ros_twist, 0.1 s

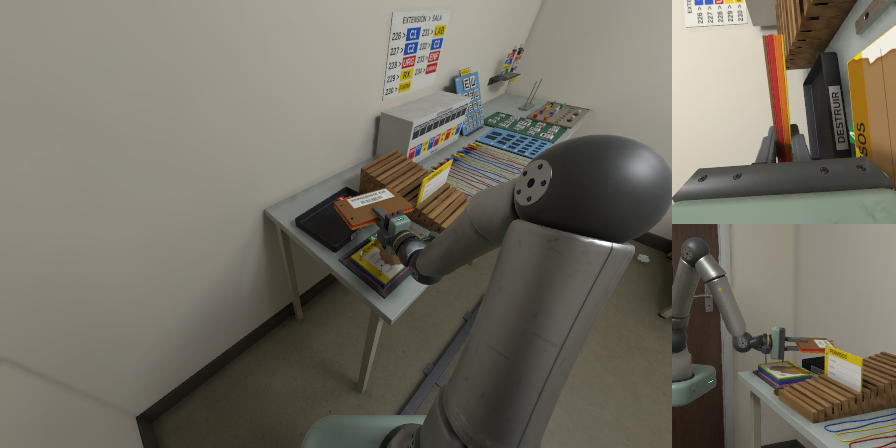R 577 32 124, 92 39 -6, -5 -4 -100, 17. Base. Head 0 42. Camera 16 150 588, 74 0 -67, 0 -100 0

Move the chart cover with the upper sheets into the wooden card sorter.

twist: {linear: {x: 0.224, y: 0.041, z: 0.039}, angular: {x: 0.03, y: -0.09, z: -0.72}}
gripper: {position: 0.000}
cmd_vel: {linear: {x: 0.000, y: 0.000}, angular: {z: 0.00}}
head: {pan: 0.00, tilt: 0.00}
